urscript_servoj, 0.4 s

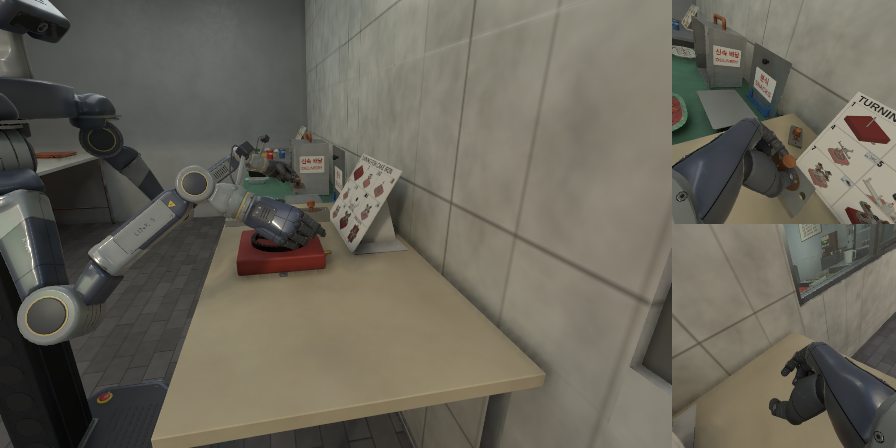R joints 41 39 -45 101 11 -67 88, 636 -239 202, 65 49 -58, 60 -80 1, 23, tips 15 21 125, 15 74 126, 6 44 74, -10 40 66, -21 39 60. L joints 25 38 5 82 7 -57 57, 661 447 171, 76 -30 -57, -37 -93 -1, 8, tips 15 -30 124, 15 -62 125, 7 -45 63, -10 -42 56, -22 -41 51. Torso joints 539. Base. Camera 560 -901 443, 18 93 -33, 98 -19 0
servoj([0.7222, 0.6882, -0.7908, 1.7685, 0.1887, -1.1688, 1.5299]) # right
rq_move(194) # right
set_thumb([0.015, 0.021, 0.125]) # right
set_index([0.015, 0.074, 0.126]) # right
set_middle([0.006, 0.044, 0.074]) # right
set_ring([-0.010, 0.040, 0.066]) # right
set_little([-0.021, 0.039, 0.060]) # right
servoj([0.4322, 0.6668, 0.0858, 1.4281, 0.1136, -1.0017, 0.9957]) # left
rq_move(232) # left
set_thumb([0.015, -0.030, 0.124]) # left
set_index([0.015, -0.062, 0.125]) # left
set_middle([0.007, -0.045, 0.063]) # left
set_ring([-0.010, -0.042, 0.056]) # left
set_little([-0.022, -0.041, 0.051]) # left
set_torso([0.539])
set_base([0.000, 0.000, 0.0000])

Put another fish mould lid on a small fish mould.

set_index([0.015, 0.073, 0.126]) # right
set_ring([-0.010, 0.040, 0.065]) # right
set_little([-0.021, 0.039, 0.059]) # right
servoj([0.4825, 0.7052, 0.0721, 1.6022, 0.4144, -1.2961, 0.7832]) # left
rq_move(255) # left
set_thumb([0.018, -0.049, 0.118]) # left
set_index([0.019, -0.043, 0.118]) # left
set_middle([0.007, -0.045, 0.062]) # left
set_ring([-0.010, -0.042, 0.057]) # left
set_little([-0.021, -0.040, 0.052]) # left
set_base([0.000, 0.000, -0.0001])
